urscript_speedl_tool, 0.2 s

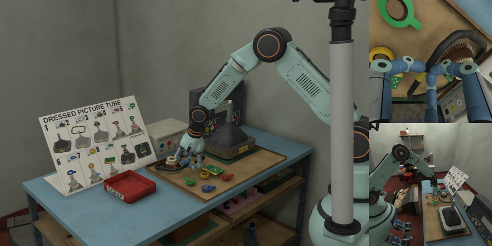R 9 673 1337, -19 96 21, -66 -28 70, 5, tips 0 -17 131, 5 5 133, -6 5 132. Base. Camera 722, 0 35 94, 100 0 0

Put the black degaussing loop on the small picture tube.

speedl(in_tool([0.000, 0.001, -0.004, 0.00, 0.00, 0.00]), a=5)
rq_move(215)
set_thumb([0.000, 0.029, -0.027])
set_index([-0.027, -0.015, -0.054])
set_middle([0.030, -0.017, -0.051])
set_base([0.000, 0.000, 0.00])
